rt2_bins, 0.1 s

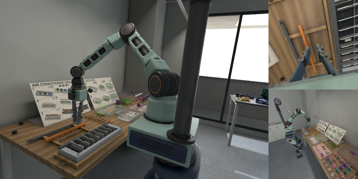R 524 8 858, 0 0 -100, -100 0 0, 25. Base. Camera -138 610 1211, 44 -88 -17, -88 -46 8

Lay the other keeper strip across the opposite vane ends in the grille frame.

0 147 124 129 128 128 128 204 128 128 128
